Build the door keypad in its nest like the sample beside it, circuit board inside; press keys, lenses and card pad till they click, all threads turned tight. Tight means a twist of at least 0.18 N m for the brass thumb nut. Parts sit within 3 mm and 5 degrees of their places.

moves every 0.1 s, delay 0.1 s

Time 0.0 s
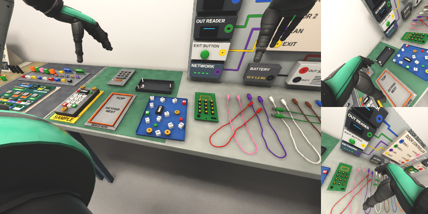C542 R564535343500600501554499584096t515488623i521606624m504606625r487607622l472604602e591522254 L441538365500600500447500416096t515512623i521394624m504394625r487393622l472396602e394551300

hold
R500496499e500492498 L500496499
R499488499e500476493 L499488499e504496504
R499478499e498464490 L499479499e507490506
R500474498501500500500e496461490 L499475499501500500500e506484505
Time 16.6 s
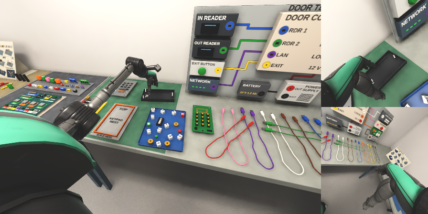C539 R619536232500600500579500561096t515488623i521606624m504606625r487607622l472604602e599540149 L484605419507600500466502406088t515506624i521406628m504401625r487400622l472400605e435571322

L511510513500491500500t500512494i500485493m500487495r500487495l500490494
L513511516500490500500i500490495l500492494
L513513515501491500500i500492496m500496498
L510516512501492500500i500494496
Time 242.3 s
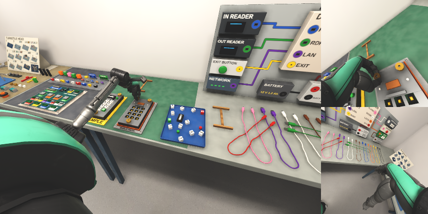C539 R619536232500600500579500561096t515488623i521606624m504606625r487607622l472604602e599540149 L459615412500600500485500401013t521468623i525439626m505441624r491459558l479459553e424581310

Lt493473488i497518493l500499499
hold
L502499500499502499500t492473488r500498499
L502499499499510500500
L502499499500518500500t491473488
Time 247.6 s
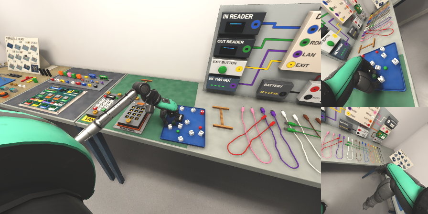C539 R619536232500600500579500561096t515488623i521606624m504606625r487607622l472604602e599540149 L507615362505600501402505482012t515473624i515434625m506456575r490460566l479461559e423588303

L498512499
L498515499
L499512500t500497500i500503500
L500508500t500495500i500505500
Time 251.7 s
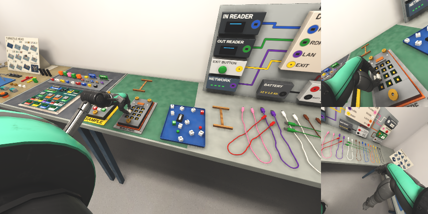C539 R619536232500600500579500561096t515488623i521606624m504606625r487607622l472604602e599540149 L452614382518597514475518405004t515467624i516441625m506455563r490457556l478458551e410594276

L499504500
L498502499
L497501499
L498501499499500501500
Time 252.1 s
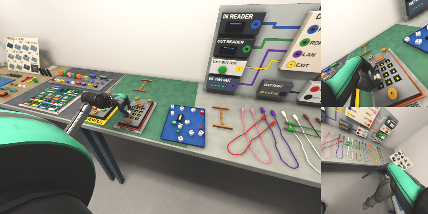C539 R619536232500600500579500561096t515488623i521606624m504606625r487607622l472604602e599540150 L452615382518597514475518405004t515467624i516441625m506455563r490457556l478458551e411595275

L500501500498500503500
L503501501496500507500
L504502502495500510500t502489497i502510497
L504501502495500509500t501496499i501503499
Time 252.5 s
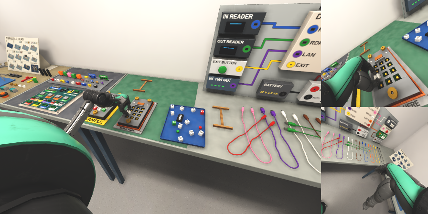C539 R619536232500600500579500561096t515488623i521606624m504606625r487607622l472604602e599540150 L452615382511599510474512404004t515467624i516441625m506455563r490457556l478458551e410594277

L503500502496500507500t500501500i500499500
Lt500501500
L500499500t500502500i499499500
L500497499t500502500i499498500
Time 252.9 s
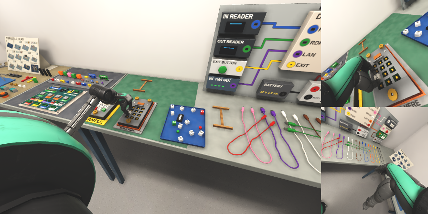C539 R619536232500600500579500561096t515488623i521606624m504606625r487607622l472604602e599540149 L453616382503600505473506404007t515468624i516439625m506455563r490457556l478458551e409591283

L500495500500500500500t500498500i500502500m500502511r500503510l501503509
L501493500497500502500t500492499i501508498m500502510r500503509l501503508
L501492500494500503500t501487497i502513496m500501505r500501504l501501504
Lt499498500i500503500m500499504r500500503l500500503
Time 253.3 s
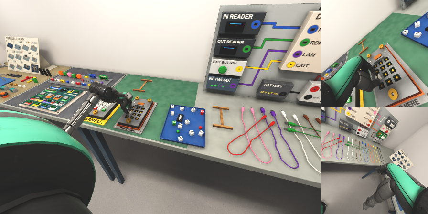C539 R619536232500600500579500561096t515488623i521606624m504606625r487607622l472604602e599540150 L453613382501600503473503404000t515465624i516443625m507457572r490460564l479461558e409591284

Lt500500501i500499502
L500501500t499502502i499498502
Lt500499501i500503501
L500503500t500496500i501505500
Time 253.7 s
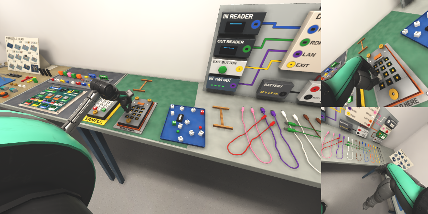C539 R619536232500600500579500561096t515488623i521606624m504606625r487607622l472604602e599540149 L453613382500600500473500404000t515463624i516445626m507456574r490460566l479461560e409589287

L500505500t500495500
L500506500t500495500
L500506500t500498499i500505498
L500507499499499500500t500493497i501510497m500501498r500500499l500500498
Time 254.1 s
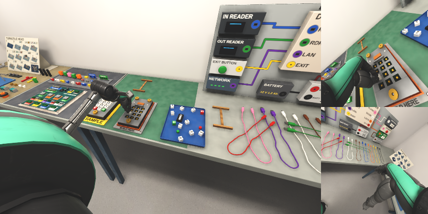C539 R619536232500600500579500561096t515488623i521606624m504606625r487607622l472604602e599540150 L453614382500600501473501404000t515460625i517448626m507456575r490460566l479461560e409590286

Lt501489495i502516494m500500497r500500497
Lt502487495i503517493l501500497
Lm500500497r500500497
L499505499i503516494m500500497
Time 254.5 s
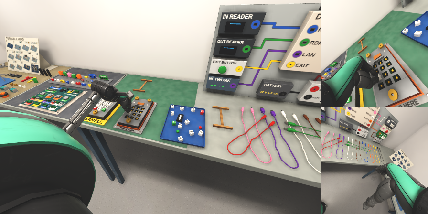C539 R619536232500600500579500561096t515488623i521606624m504606625r487607622l472604602e599540150 L453614382500600501474501403000t515460624i516448626m507456572r490460563l479461557e409590286

L499503499t501494497i501509496m500500499
L499500499t501505499i500496499m500500502r500500502l500500502
L500496499t500513500i498486499m500500504r500499503
L501491499t500514501i498484500m500500504
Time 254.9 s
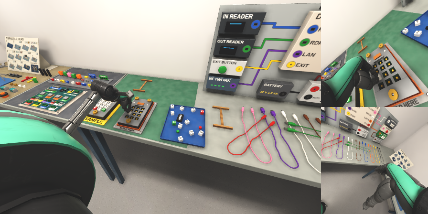C539 R619536232500600500579500561096t515488623i521606624m504606625r487607622l472604602e599540149 L453614382500600500474500403000t515461623i516446625m507456571r490460563l479461557e409590286

L505482498i499487500r500500502l500500502
L513477497501499500500i500495500
L532485492501496500500t500501500
L550498488501494500500
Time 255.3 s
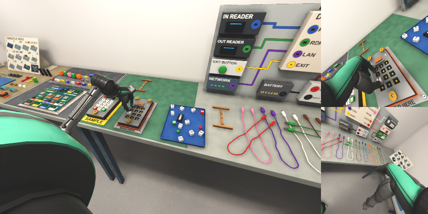C539 R619536232500600500579500561096t515488623i521606624m504606625r487607622l472604602e599540150 L457607381500600501476501403015t515474624i515432625m507456574r490460566l479461560e410589289

L558505486501493500500
L559505486501493500500
L559505486501493499500
L559505486502493499500
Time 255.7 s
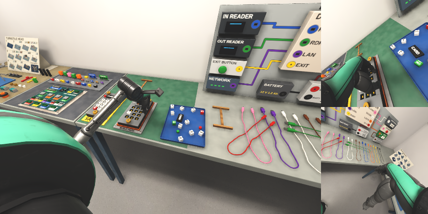C539 R619536232500600500579500561096t515488623i521606624m504606625r487607622l472604602e599540149 L478608376500600502484502401015t515474624i515432625m507456574r490460566l479461560e419592294

L559505486502493499500
L556505486502494500500
L546507488501495500500
L534509492501496499500
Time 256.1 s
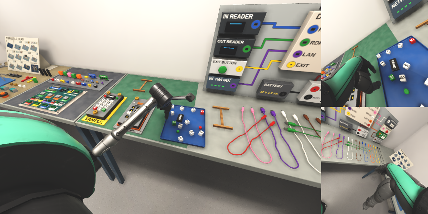C539 R619536232500600500579500561096t515488623i521606624m504606625r487607622l472604602e599540150 L503610370500600505494505400015t515474624i515432625m507456574r490460566l479461560e436597299

L518510496
L506509498
L500507499
L500504500
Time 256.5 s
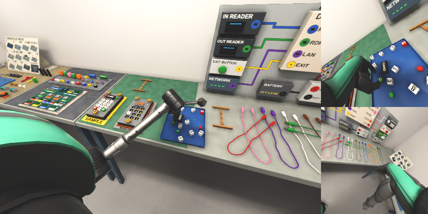C539 R619536232500600500579500561096t515488623i521606624m504606625r487607622l472604602e599540150 L512615368500600506498506400015t515474624i515432625m507456574r490460566l479461560e443598299

hold
hold
hold
hold
L499506499
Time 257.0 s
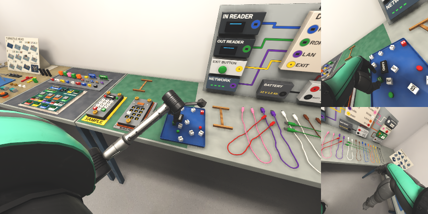C539 R619536232500600500579500561096t515488623i521606624m504606625r487607622l472604602e599540149 L512615368500600506498506400015t515474624i515432625m507456574r490460566l479461560e443599298

L499512498
L499514498
L500512499t500498500i500501500
L500507500t500492500i500507500
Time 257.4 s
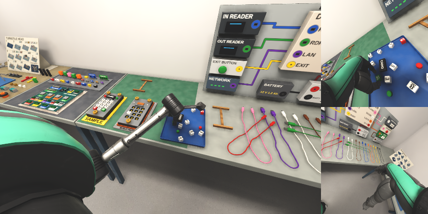C539 R619536232500600500579500561096t515488623i521606624m504606625r487607622l472604602e599540149 L512619367500600506498506400015t515474624i515432625m507456574r490460566l479461560e442599297

Lt500489500i500510500
Lt500495500i500506500
Lt501496499i501504499m500500499l500500499
Lt501491497i501508497m500500497r500500497l500500497
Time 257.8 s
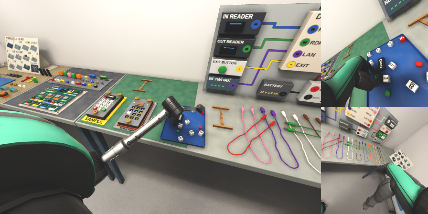C539 R619536232500600500579500561096t515488623i521606624m504606625r487607622l472604602e599540149 L512621367500600506498506400006t515468625i515438626m507456574r490460566l479461560e442600296

L500498500t501486495i502512495l501500497
L500487500t501487496m500500497
L498474500500502500500t501486496i502513496m500500497r500500497l501499497
L491466501500510499500m500500497
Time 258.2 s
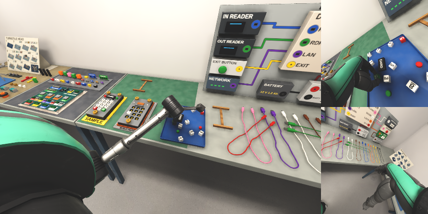C539 R619536232500600500579500561096t515488623i521606624m504606625r487607622l472604602e599540149 L512619367500600506498506400004t515467624i515438625m507456571r490460563l479461557e442599297

L481465502499519498500m500500497r500500497
L472478502499528497500t501487496m500500497r500500497l500500498
L467491503499534496500
L465498503499537495500m500500497r499499497l500500498
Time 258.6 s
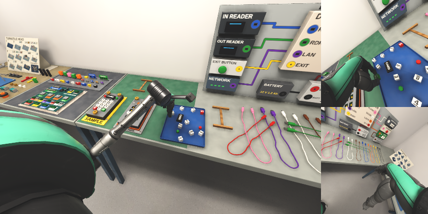C539 R619536232500600500579500561096t515488623i521606624m504606625r487607622l472604602e599540150 L505607368504600504473505404004t515466624i515438625m507456568r491460560l479460554e432596299

L465499504499538495500
L466500504499537495500m500500497l500499498
L466500505499537495500
L465500505499537495500m500499498r500499499l500499499
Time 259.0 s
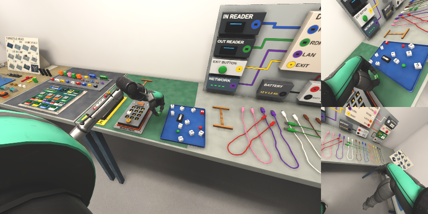C539 R619536232500600500579500561096t515488623i521606624m504606625r487607622l472604602e599540150 L491606369511599498427507432004t515466624i515438625m507456565r490459557l479460552e415588296

L465500506499537495500
L465500506499537495500
L466499505499537495500r500498499
L468499504499535496500
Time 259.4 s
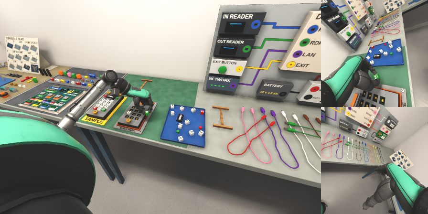C539 R619536232500600500579500561096t515488623i521606624m504606625r487607622l472604602e599540149 L477606371515598490403513479005t515466624i515438625m507455563r490458556l478459551e411581301

L472500504500532497500
L480504503500523498500
L488507501499514499500
L495510500499507500500
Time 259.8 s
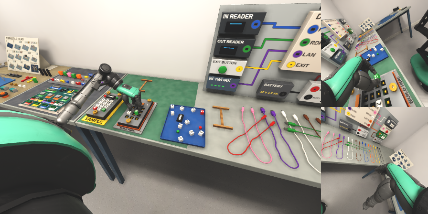C539 R619536232500600500579500561096t515488623i521606624m504606625r487607622l472604602e599540149 L465606372515597483404519522005t515466624i515438625m507455563r490457556l478458551e416575310

L498510500
L500510500
L500509500
L500506500
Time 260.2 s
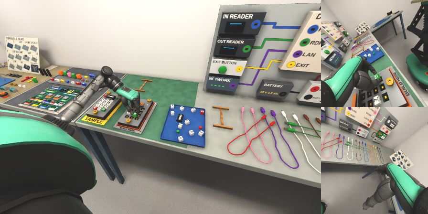C539 R619536232500600500579500561096t515488623i521606624m504606625r487607622l472604602e599540149 L464610372514597481406519528005t515466624i515438625m507455563r490457556l478458551e418575312

L500503500
hold
hold
L500500500
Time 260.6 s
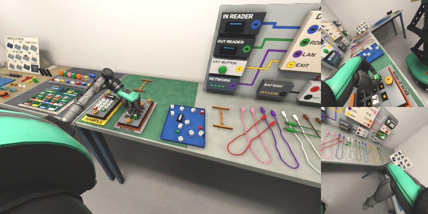C539 R619536232500600500579500561096t515488623i521606624m504606625r487607622l472604602e599540149 L464612372514597481406519528005t515466624i515438625m507455563r490457556l478458551e418576312

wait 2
L501501499
L502503499500500501500
L502504499
L501503500
L499502501
